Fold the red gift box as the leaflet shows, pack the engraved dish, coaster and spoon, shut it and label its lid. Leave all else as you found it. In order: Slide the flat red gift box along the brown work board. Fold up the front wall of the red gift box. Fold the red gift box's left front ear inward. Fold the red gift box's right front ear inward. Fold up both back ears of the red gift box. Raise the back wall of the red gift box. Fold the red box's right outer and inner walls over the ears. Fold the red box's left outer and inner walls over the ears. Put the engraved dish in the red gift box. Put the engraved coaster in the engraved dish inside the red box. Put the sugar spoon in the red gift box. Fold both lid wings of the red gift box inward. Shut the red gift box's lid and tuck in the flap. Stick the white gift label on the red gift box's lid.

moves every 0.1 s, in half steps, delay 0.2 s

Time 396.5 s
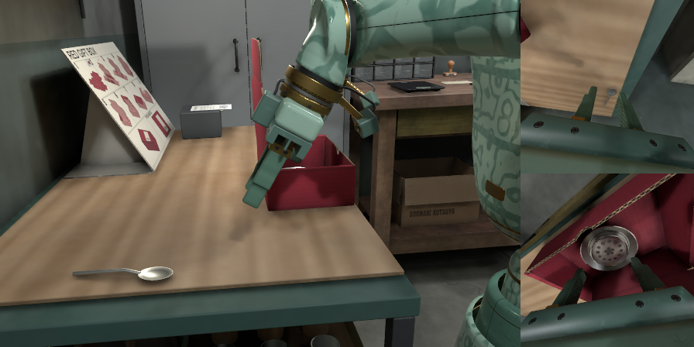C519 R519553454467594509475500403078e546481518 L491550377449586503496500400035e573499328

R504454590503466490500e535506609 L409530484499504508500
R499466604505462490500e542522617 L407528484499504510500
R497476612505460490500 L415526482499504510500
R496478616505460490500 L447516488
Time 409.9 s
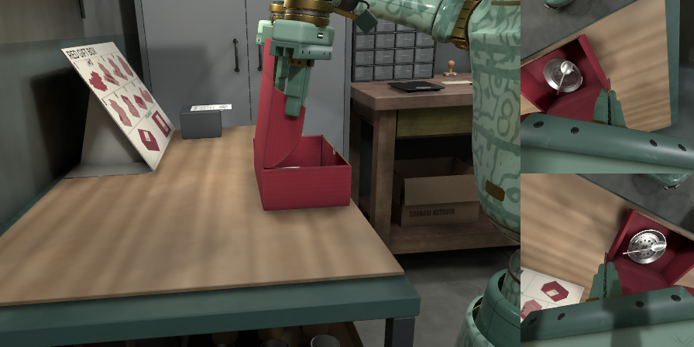C519 R510531478484599499556508418002e554481540 L513531418484599499457492410002e560474358

R513502481489552507500 L511500519510448505500
R509502481489552507500 L509502519510448505500
R509504483489550507500 L509502519510450507500
R513508485489540515500 L513506517509460515500
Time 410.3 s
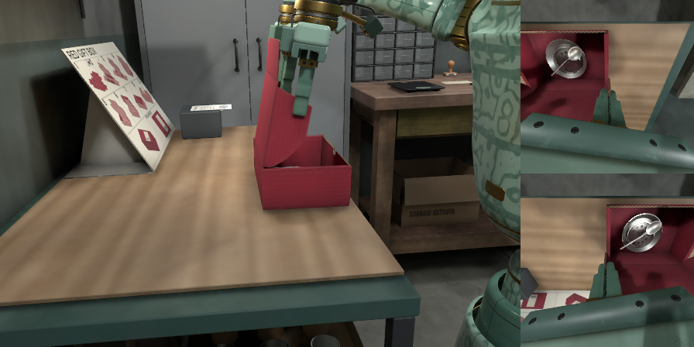C519 R512532473481598498520502402002e555477539 L515532422480598499494497400002e561469361

R519516491490528527500 L517514511506472524500
R516526499495510540500 L516522505500490536500
R508532505501496546500 L510528497495504544500
R498538504503490550500e497538522 L502534494491508547500
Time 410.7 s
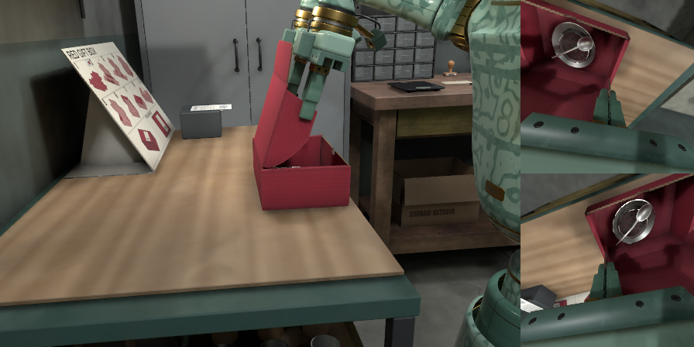C519 R515536471462593497500497400002e557477541 L518535425462592497515503401002e564465362

R490544503503490552500e489548511 L494540496491508547500e495496512
R486556503501494546500 L488552497493506544500e478520535
R484562501502496536500 L488558499494504534500
R492546499501498518500 L494542500497502516500
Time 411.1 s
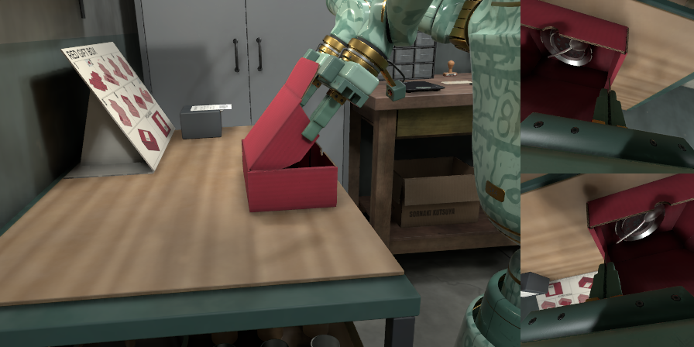C519 R514545472432573494507499400002e555486544 L516544424431572495508501400002e562465366

R498528500 L500526500
hold
hold
R496514500503500490514
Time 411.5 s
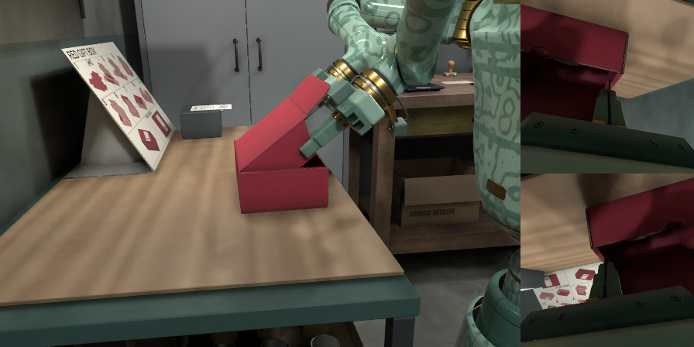C519 R513549472423564494507499400002e554491544 L516548424423563494508500400002e559469370

hold
R496504500
R520494503502500494500 L498512500501502490500
R544488505503500488500
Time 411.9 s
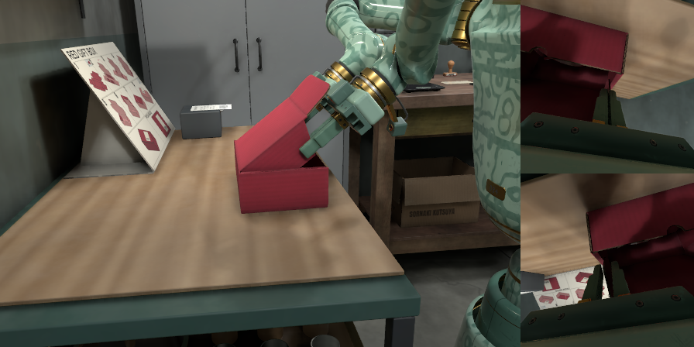C519 R513551472426567494507499400016e553491543 L516548424423564494508500400002e559468370

R552486505503500484500
R546488507501502482500
R528490526501502480500
R511490553501500480500
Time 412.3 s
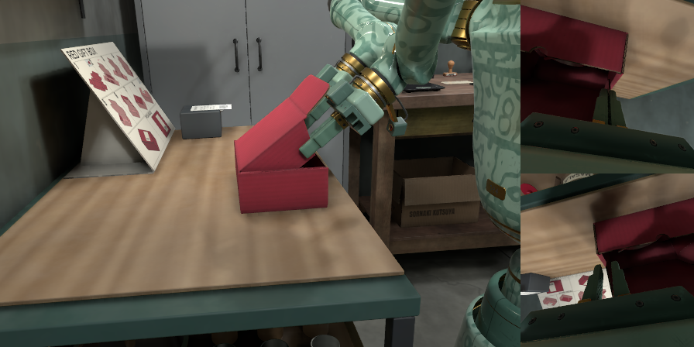C519 R523548473432574495507500400016e555486544 L516548424423564494507500400002e559469370

R495484576501500478500
R484480583504498476500
R456486559505482478500 L500512500
R424500529507464480500
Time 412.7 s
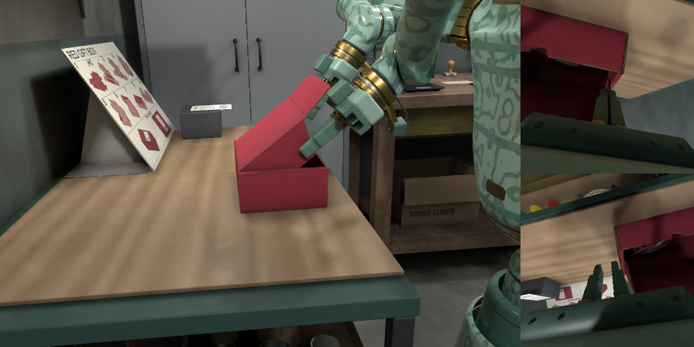C519 R523544487445583496508500400016e567486559 L516548424423564494507500400002e559469370

R408506500509452483500
R411502480509448485500
R420490469513448485500
R428480465517450485500
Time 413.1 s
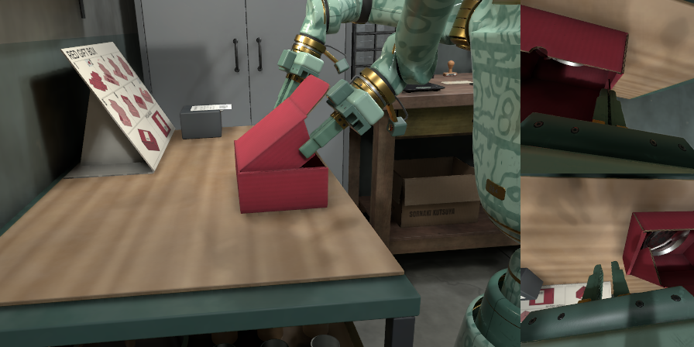C519 R506544489460591485539502408016e565490558 L516548424423564494507500400002e559468370

R434476462517450487500
R439482460517448489500
R441498456519448491500
R443518450519448491500
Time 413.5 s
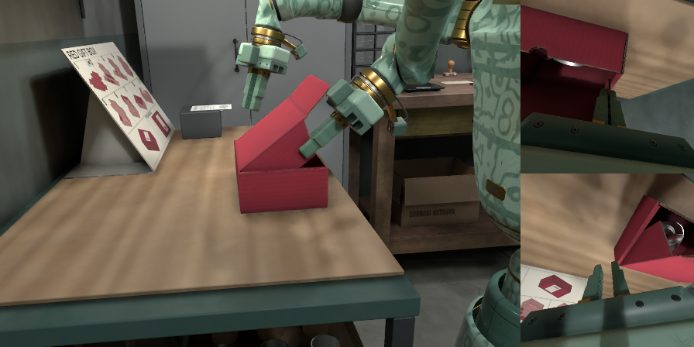C519 R491540481477596483571505429016e553488542 L516548424423564494507500400002e559468370

R446536440518448493500
R450550433518448497500
R463560429520448499500
R473566428522448499500
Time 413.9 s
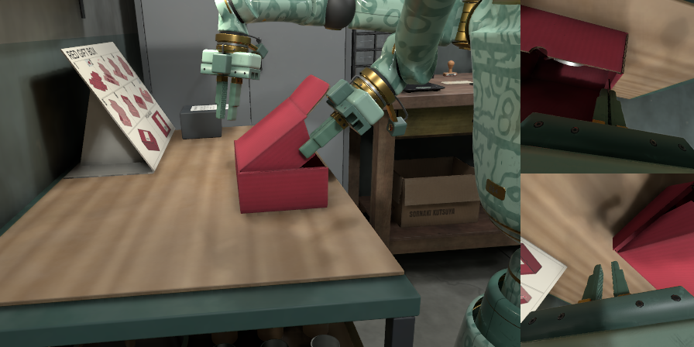C519 R480547469488599488592507462016e544494519 L516548424423564494507500400002e559468370

R490576437520448501500
R505586452518448503500
R512568475512464505500
R511538491
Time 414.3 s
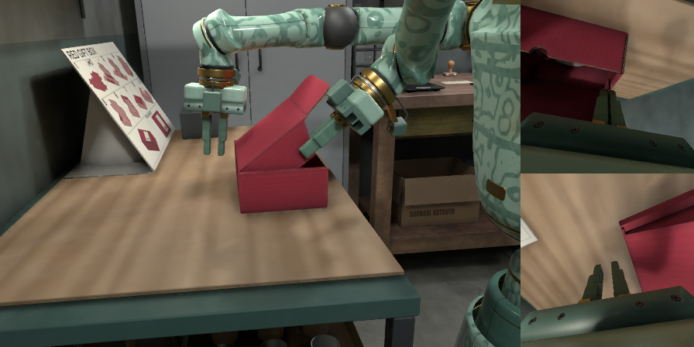C519 R477563456491600498600509501016e542505498 L516548424423564494507500400002e559468370

R506514500502498502500
hold
hold
hold
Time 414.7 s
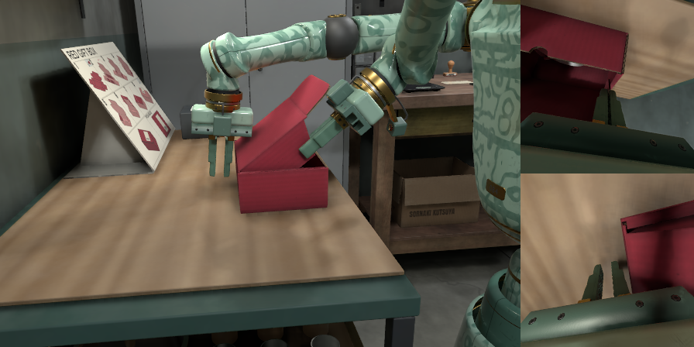C519 R479568455489599499599511508016e542507499 L516548424423564494507500400002e559469370

hold
hold
R498502500
R496502500
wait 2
L500500500500500500500
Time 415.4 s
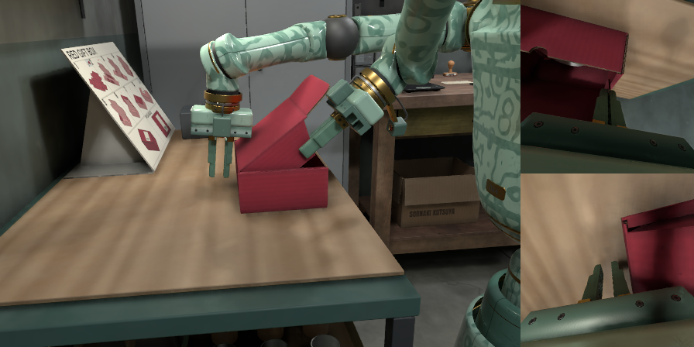C519 R479568455489599499599511508016e542507498 L516548424423564494507500400002e559469370

hold
hold
hold
hold
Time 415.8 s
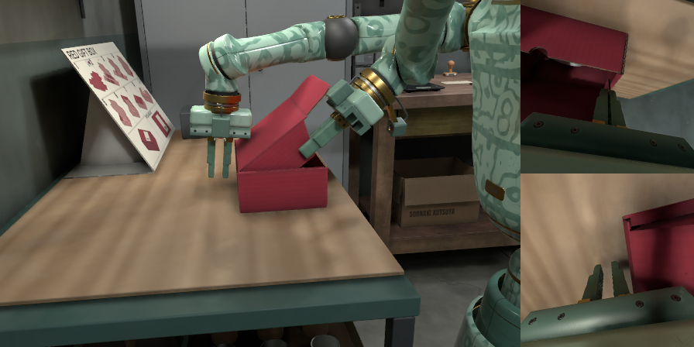C519 R478568455490599499599510508016e542507498 L516548424423564494507500400002e559468370

R502500500500500500484 L500500500500500500514
hold
hold
R500500500
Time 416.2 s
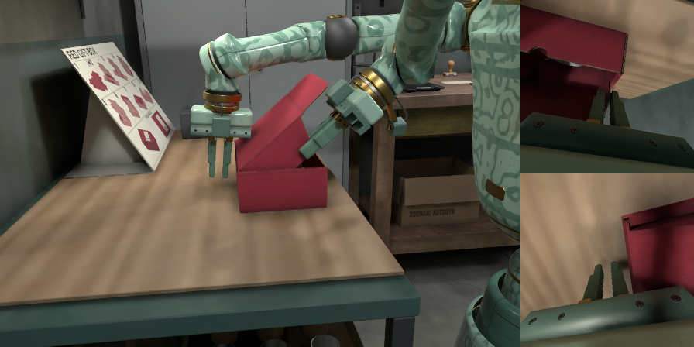C519 R478568455490599499599510507000e542507498 L516548424423564494507500400016e559469370

L506500500500500496500
R506498500 L528498502501500486500
R510496501 L548494503501500482500
R512494503 L552492503501500482500
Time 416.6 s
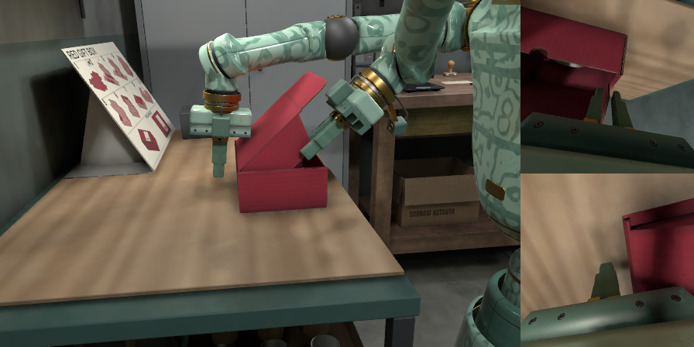C519 R479568455490599499599510507000e542507499 L518548424426567495507500400016e560468369

R510494503 L548488507501500482500
R506496502 L544480525501500482500
L541470545501500484500
L524450568501500490500
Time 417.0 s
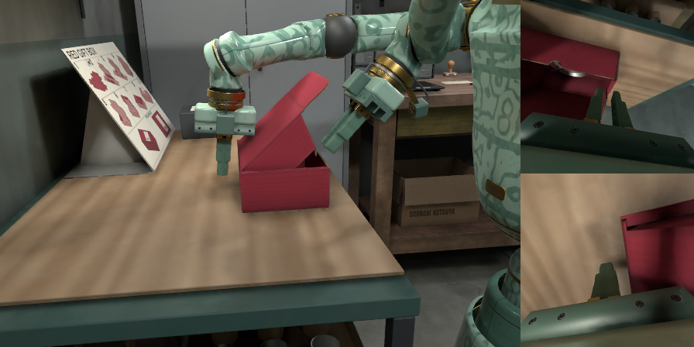C519 R480567455490599500599510508000e542506502 L528545426436577496507500400016e563462369

L505432582500500494500
L496426588500500496500
L494424588500500496500
L494424586500500496500
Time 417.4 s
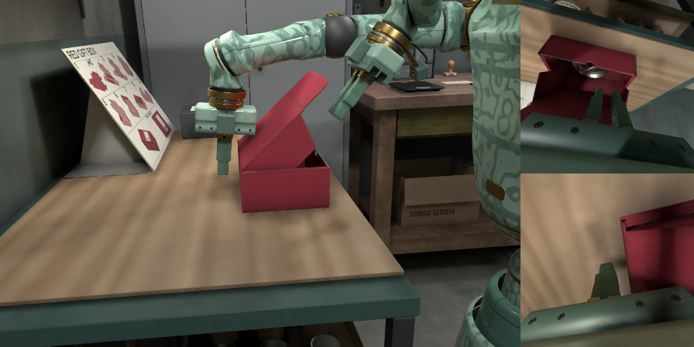C519 R480567456490599500599510508000e542506502 L531533443441580496507500400016e567455381

L497430582500500496500
L499456550
L501484518
L500498500502500500500
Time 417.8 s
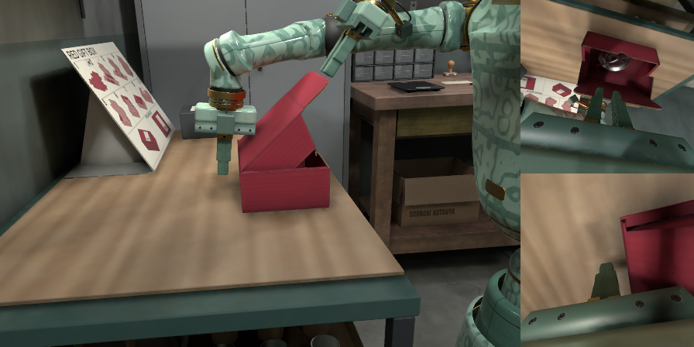C519 R480567456490599499599510507000e542506501 L530519459443582495507499400016e570452393

hold
hold
hold
hold
R502498500
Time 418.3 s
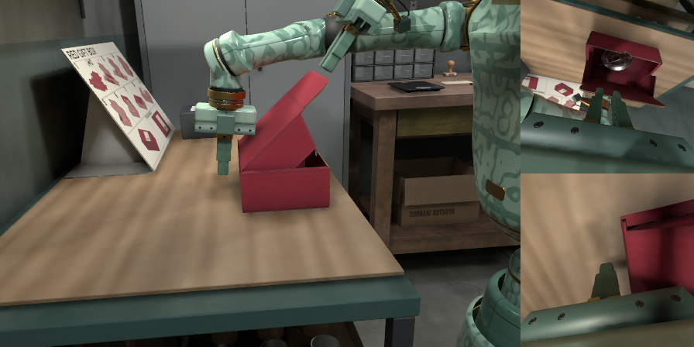C519 R480567456490599499599510508000e542506502 L530519459443582496507500400016e570452393

hold
hold
L502500500500500500484
hold
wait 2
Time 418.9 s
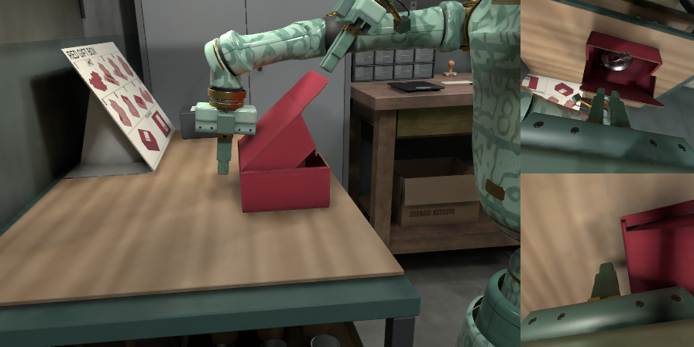C519 R481567456490599500599510508000e542506502 L530519459443582496507500400000e570452393

R502498500 L500500500
R506494500 L492504499
R512490501500502500500 L486508501
R514488503 L484510503500502500500
R512490503 L486512503
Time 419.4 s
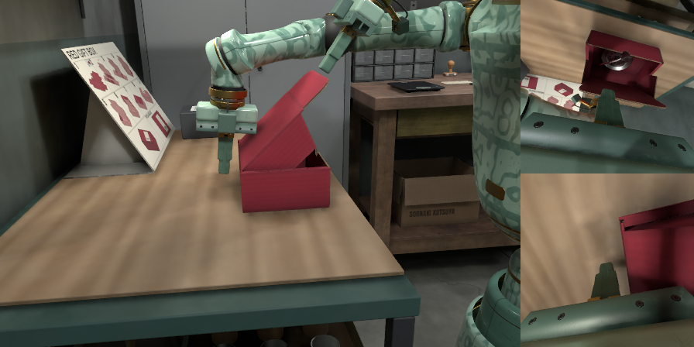C519 R482566456490599500599510507000e542505503 L528520459443582496507500400000e569453393

R508496501 L498516502
R504504500 L508524499
R500506500 L514530499
R498506500 L514534499
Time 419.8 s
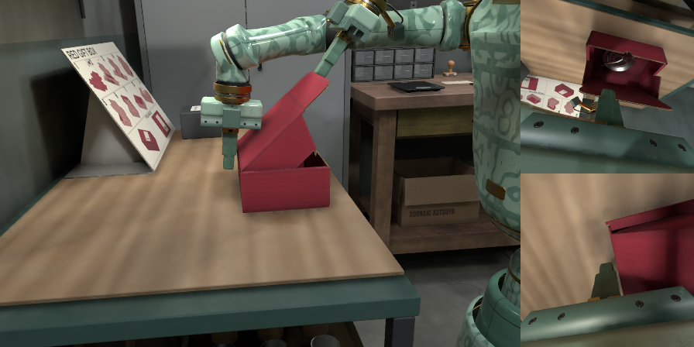C519 R483565456490599500599510506000e542505505 L528523460443582497506500400000e568454394

R500506500 L512536501
R500506500 L506538500
L500542498
R500508500 L496544498
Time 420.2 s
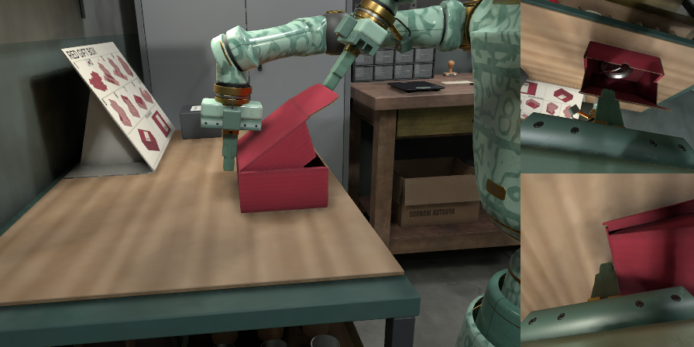C519 R483565456490599500599510507000e542505505 L532529460443582497506500400000e568455396

L488546497
R502510500 L484546497
L482542497
R500510500 L482536497
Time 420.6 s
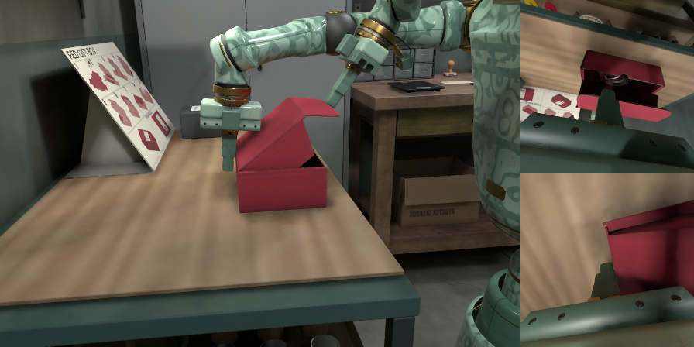C519 R483566456490600500599510507000e541505505 L531538460444582496506500400000e565459398

R500510500500500504500 L478532497
L478528497
L484516497
R500508500
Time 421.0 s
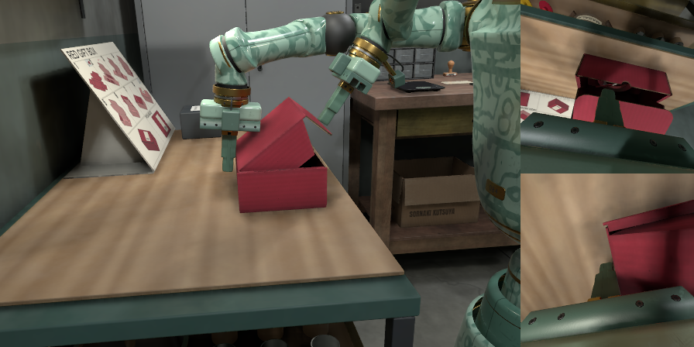C519 R483566456490599499599510507000e541505505 L528545460444582497506500400000e562464399

hold
hold
L484506499
L472514498
L466516498
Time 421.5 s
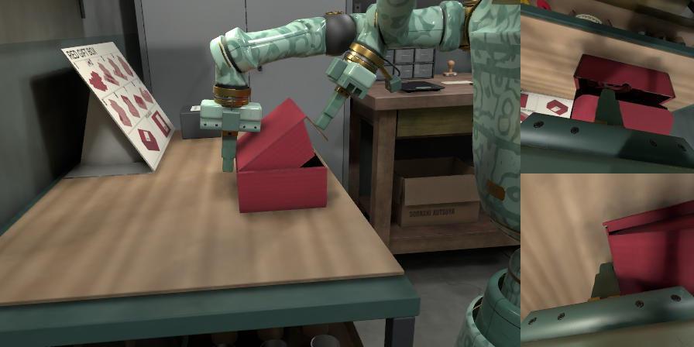C519 R483566456490599499599510507000e542505505 L527546460444582497506500400000e561465399

R500506500500500506500 L466514498
R494504500499500516500 L478510499
R492502499498500524500
R492502499498498526500
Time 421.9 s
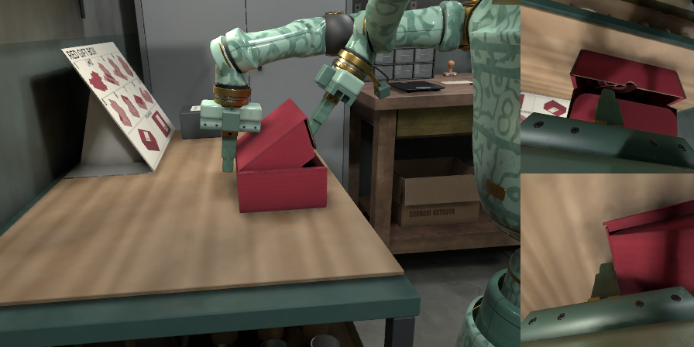C519 R483566456488599499599512507000e542505507 L520549459444582496507500400000e559469398

R492504499498498524500
R490506499498498524500
R490508499499498522500
R494510500499498514500
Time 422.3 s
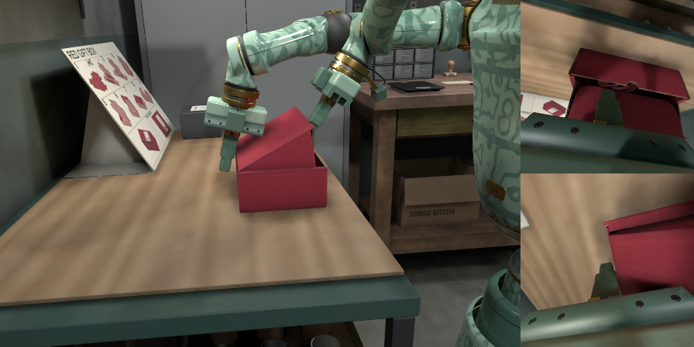C519 R481565456472596498596528506000e542505512 L521550459443582496506500400000e559469398

hold
hold
R498512500500500504500 L517474487500498498500
L536450474501498492500
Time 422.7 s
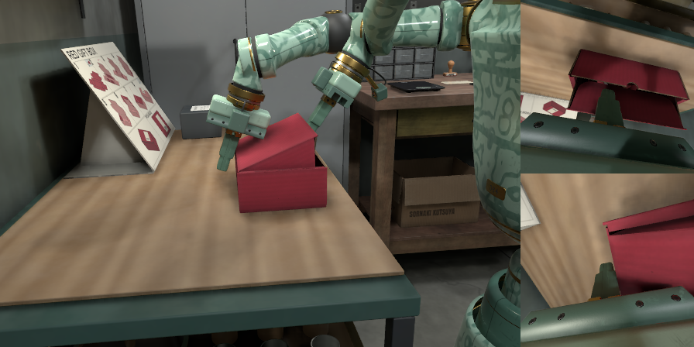C519 R480565456466594498594534507000e542505514 L521550459444583496506500400000e559469398

L527442460501500484500e510466439
L503450448501500478500e501486424
L476466446502498472500e491510429
L459486457502498468500e483528449
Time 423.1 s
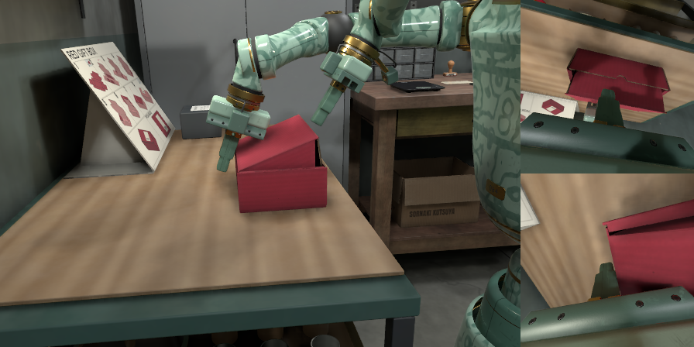C519 R480565456465594497594535506000e542505514 L525540453451587497507500400000e561463387

L470514476501500478500
R496502504 L491536491
R485472515 L500546500
R476436528 L502546502
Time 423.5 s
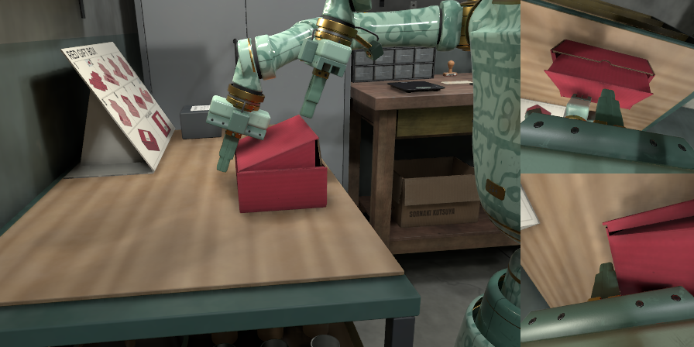C519 R480565456466594497594535506000e542505514 L519540445467594498507500400000e558469380

R483420547500500500500 L502544502
R498426562500500496500e511456545 L502540500
R511438577501500492500 L500532500
R518448589501500490500 L500526500
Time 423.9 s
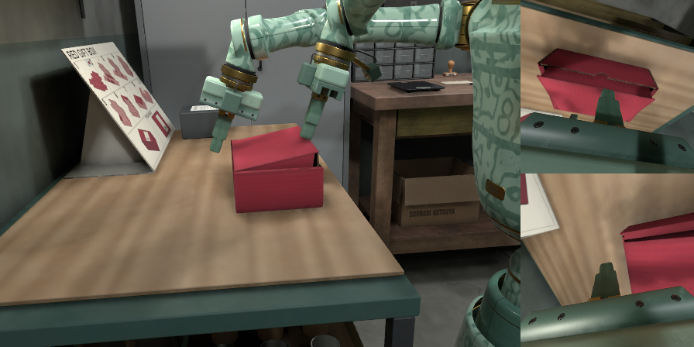C519 R476553463465594497594535506000e544497520 L519549445466594498507500400000e555474381

R523460600501500488500 L502522498
R527472606501500490500 L502520500
R519486613500500504500 L502520498
R508500621499498520500
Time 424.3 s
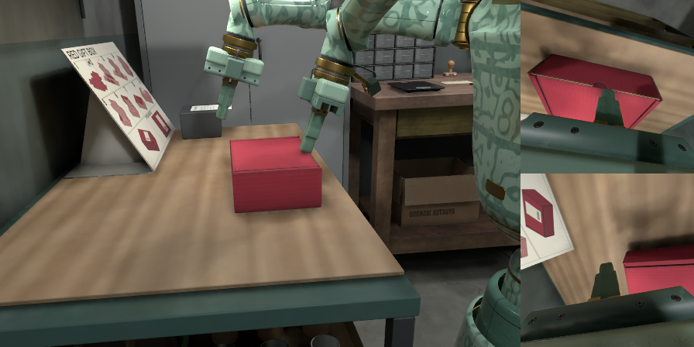C519 R481542483472596497596529507000e549493536 L519553446465594498507501400000e555476382

R504506625498498528500
R504504621498500530500 L502512500
R504504621498500530500e588524590 L500478500
R505502613498498528500 L500442500
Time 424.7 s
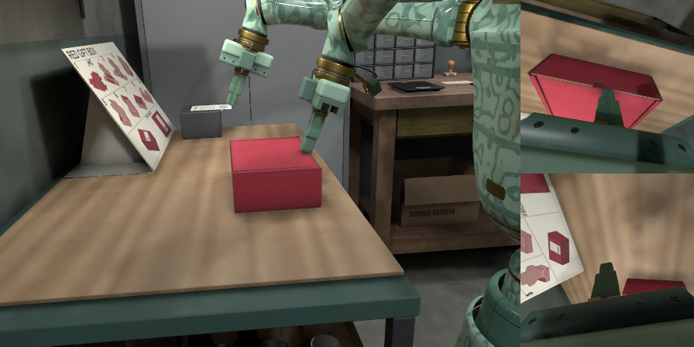C519 R483541509457590496590543507000e564498559 L519554446465594498507501400000e555476381

R505498571499500518500 L500442500
L504474498
hold
R498502496
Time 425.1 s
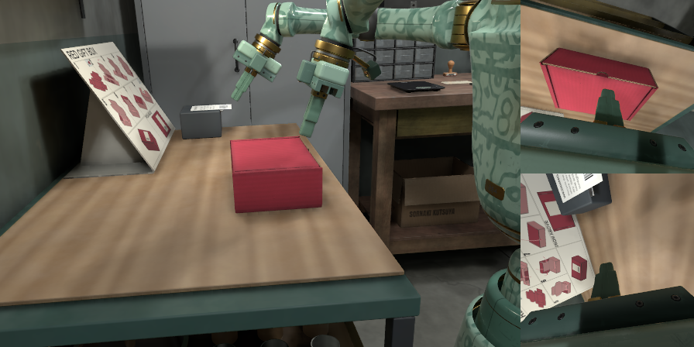C519 R484542528442582495581558507000e576501569 L519545446466594498507500400000e557471380

hold
hold
R503500550499498512540 L477496490517502491512
R503504600498498526500 L451494481535506484500
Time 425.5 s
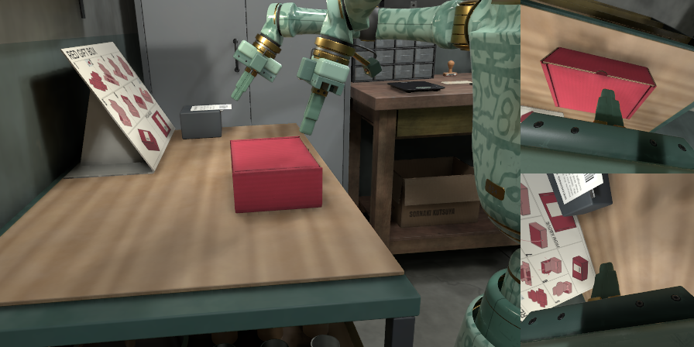C519 R484542528443582496582557506000e576501569 L519545445466594498507500400000e557471380

R506504623496500532500 L441494476541506481500
R508502623496500532500 L442492474541506481500
R508500623498498530500 L442490474543506481500
R506500615498498528500 L440492474543506481500
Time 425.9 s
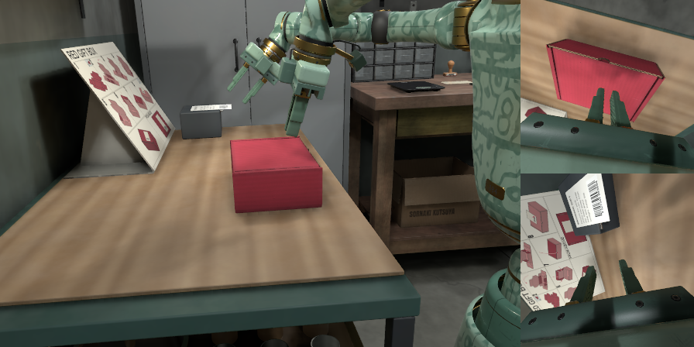C519 R484542548429570494570571506040e593505578 L509544442478595521505523403012e555483364

R505500573499500520500 L440492474541506481500
R502500526 L445492476539506483500
L467494486525504492500
hold
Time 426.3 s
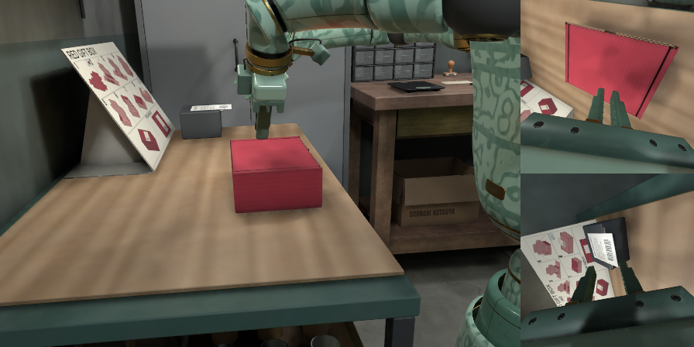C519 R486543568418557493557582505040e602505580 L496542436493586551507551414012e554498359

L502498502
L502498500500500500500
hold
L500500500
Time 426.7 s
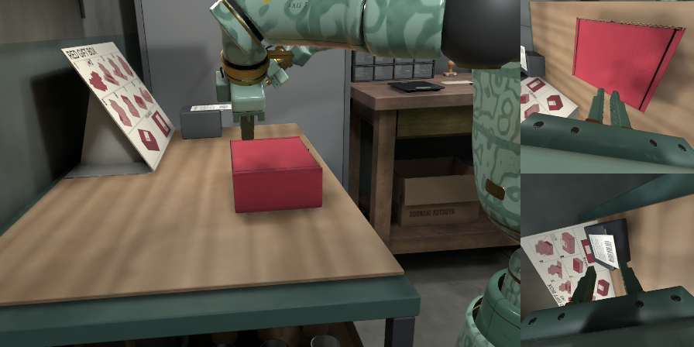C519 R486543568418557493557582505040e602505580 L494541435495582557507557418012e553499359

hold
hold
R488518499500506500500
R474538500500510500500
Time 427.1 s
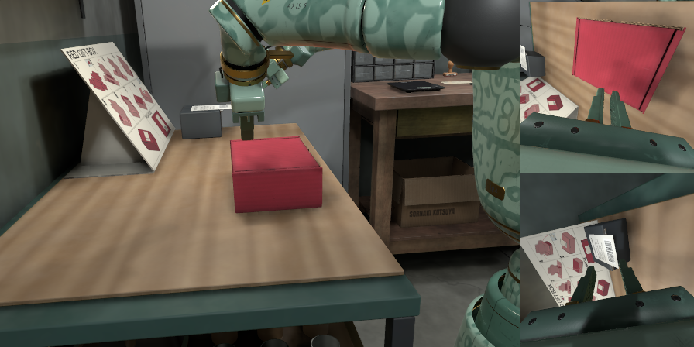C519 R485543568418557493557582506040e601505580 L493541435496582557507558418012e553499359

R468540500
R470530500500504500500
R474522500
R478516499
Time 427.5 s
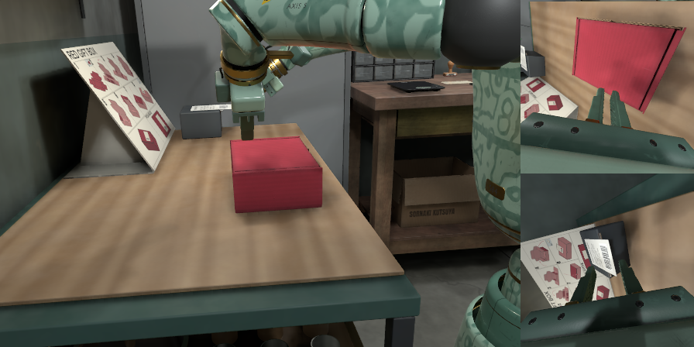C519 R480550568418557497557582503040e595508578 L493541435496582557507557418012e553499359

R486510499
hold
hold
hold
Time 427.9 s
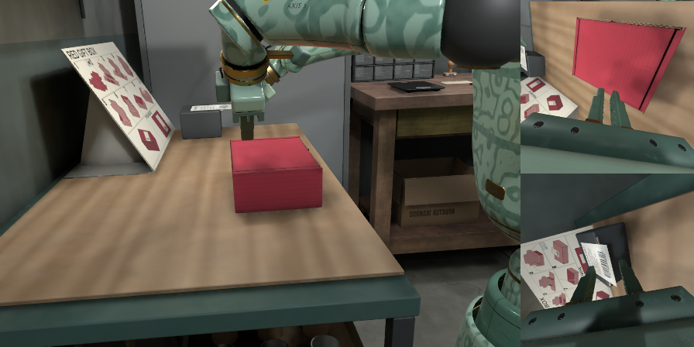C519 R476553568418557497557582502040e591509577 L493541435496582557507557418012e553499359

hold
R500498500500500500460
hold
hold
hold
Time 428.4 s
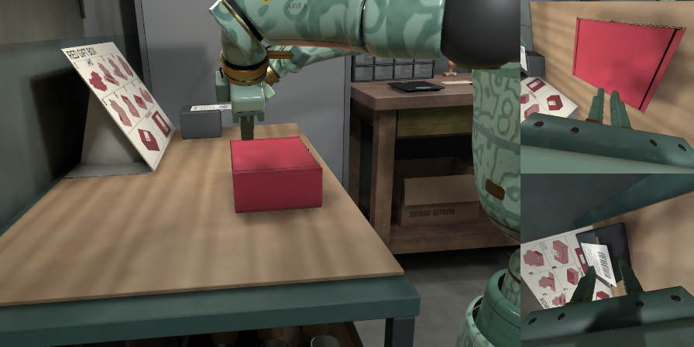C519 R476553568418557497557582502019e591509577 L493541435496582557507557418012e553499359

R502508498
R498498500e496492500
R494484500e490488497
R488472499
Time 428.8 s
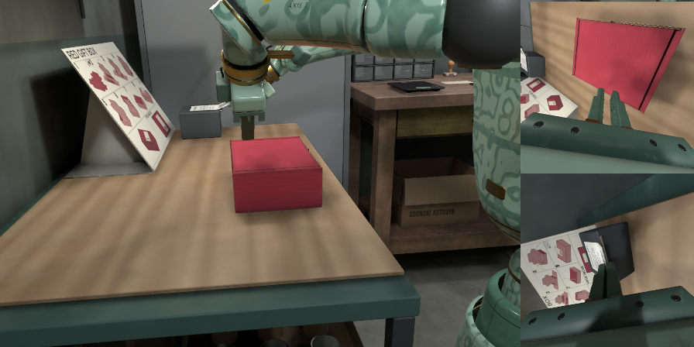C519 R475551568417556497556583502002e591508577 L493541435496582557507557418012e553500359

R484460499
R480452499
R478446499
R480440499
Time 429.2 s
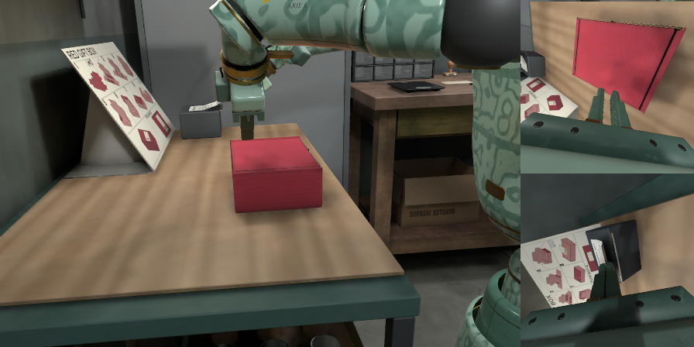C519 R472544568418557497557582502000e588506576 L493541435496582557507557418012e553500359

R486434501
R492420499
R496414500
R500442500
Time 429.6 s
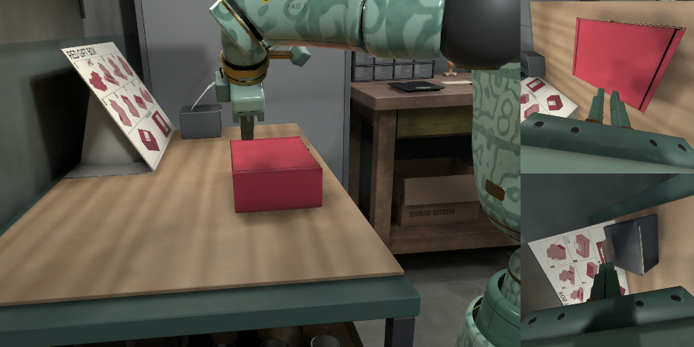C519 R469531567418558497557582502000e585503574 L493541435496582557507557418012e553500359

hold
R500498500
hold
hold
